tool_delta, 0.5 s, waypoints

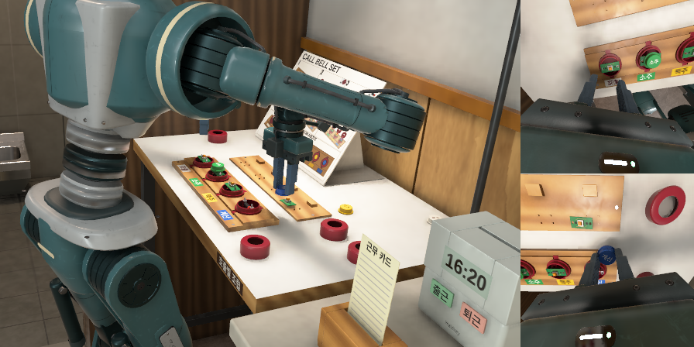R 85 496 1174, 1 100 0, 63 0 -78, 28. L -113 458 1438, 0 100 0, 2 0 -100, 36. Base. Camera 575, 3 37 93, 100 -7 0

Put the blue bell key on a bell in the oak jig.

R443457509500499458493 L500500500500500500500 B500500500
